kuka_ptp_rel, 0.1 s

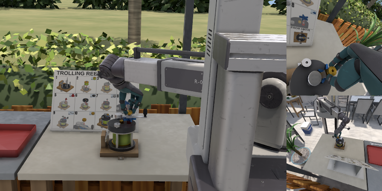R joints -51 86 131 -36 -90 97, 526 409 177, 0 2 -100, 71 -70 -1, 18, tips 14 30 121, 24 62 123, 6 63 122, -8 28 65, -17 31 57. Torso joints 697. Base. Camera -727 331 621, 96 2 -29, 3 -100 3

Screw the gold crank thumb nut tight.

PTP_REL {A1 0.37, A2 0.09, A3 14.9, A4 1.74, A5 -4.28, A6 6.42}
GRIP(18.4)
SET_thumb({thumb_x -1.0, thumb_y -2.9, thumb_z 0.9})
SET_index({index_x 0.5, index_y 2.0, index_z 0.4})
SET_middle({middle_x 0.1, middle_y 1.5, middle_z 0.5})
SET_ring({ring_x 0.1, ring_y 0.3, ring_z 1.5})
